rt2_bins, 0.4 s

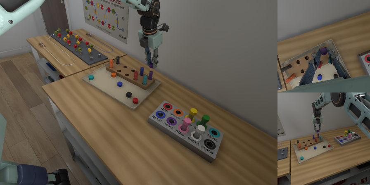R 702 319 130, 29 9 -95, 29 -96 0, 27. Base. Camera 287 -248 517, 41 64 -65, 89 -45 10

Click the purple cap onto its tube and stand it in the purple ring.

0 130 126 118 128 128 128 255 128 128 128
